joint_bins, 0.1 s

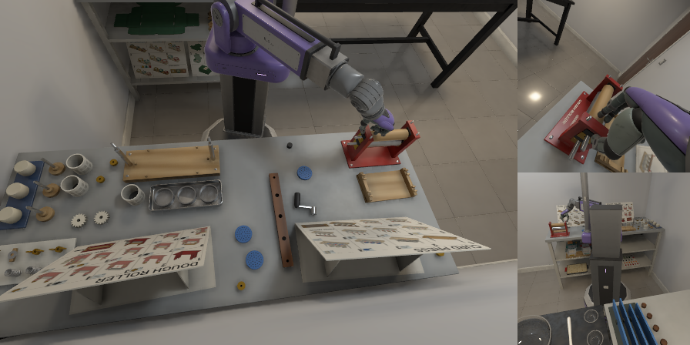R joints -51 93 56 33 -72 -59, 340 527 1031, -2 3 -100, -27 96 3, 31, tips 14 23 122, 23 70 124, 6 69 123, -8 28 67, -17 31 60. Torso joints 696. Base. Camera 905 173 1705, -44 -1 -90, -16 99 7

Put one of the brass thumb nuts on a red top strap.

128 131 128 127 125 130 89 128 128 128 128 128 128 128 128 128 128 127 129 128 129 131 128 128 128 128
